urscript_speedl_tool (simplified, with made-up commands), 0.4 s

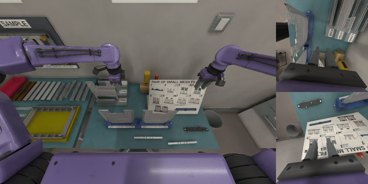R 376 438 347, 0 100 0, -100 0 0, 31. L -111 427 341, 1 100 0, 1 0 100, 22. Base. Head 0 55. Camera 1450, 0 82 57, 100 0 0

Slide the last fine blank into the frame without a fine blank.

right: speedl(in_tool([0.000, 0.000, 0.000, 0.00, 0.00, 0.00]), a=5)
right: rq_move(170)
left: speedl(in_tool([0.199, 0.107, 0.015, 0.00, 0.00, 0.00]), a=5)
left: rq_move(195)
set_base([0.000, 0.000, 0.000])
set_head([0.00, 0.00])
